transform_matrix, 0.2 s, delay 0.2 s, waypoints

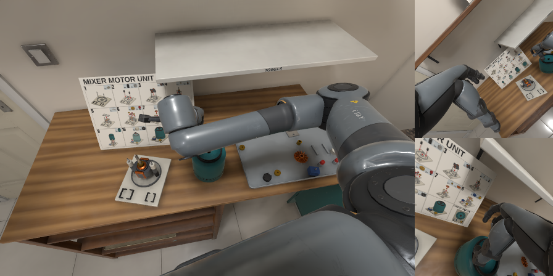R 499 -98 1107, 0 1 -100, 84 -54 -1, 38, tips 17 9 116, 27 82 115, 6 44 75, -13 41 66. L 390 328 1486, 0 1 -100, -94 35 0, 96, tips 17 13 122, 29 -106 123, 6 -107 125, -18 -107 121. Base. Head -20 54. Camera 120 -25 1591, 56 -20 -80, -34 -94 0
right matrix: 0.543 0.840 -0.003 0.499 0.840 -0.543 0.012 -0.098 0.008 -0.009 -1.000 1.107; gripper: 0.038; thumb: 0.017 0.009 0.116; index: 0.027 0.082 0.115; middle: 0.006 0.044 0.075; ring: -0.013 0.041 0.066
left matrix: -0.345 -0.939 0.001 0.390 -0.939 0.345 0.006 0.328 -0.006 0.001 -1.000 1.486; gripper: 0.096; thumb: 0.017 0.013 0.122; index: 0.029 -0.106 0.123; middle: 0.006 -0.107 0.125; ring: -0.018 -0.107 0.121
base: 0.000 0.000 0.000
head: -0.343 0.935

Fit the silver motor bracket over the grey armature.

right matrix: 0.804 0.594 -0.003 0.477 0.594 -0.804 0.007 -0.245 0.001 -0.007 -1.000 1.084; gripper: 0.010; thumb: 0.018 0.021 0.113; index: 0.026 0.072 0.112; middle: 0.006 0.044 0.073; ring: -0.013 0.041 0.065
left matrix: -0.345 -0.939 0.003 0.390 -0.939 0.345 0.007 0.328 -0.008 0.000 -1.000 1.487
base: 0.000 0.000 0.001
head: -0.339 0.933
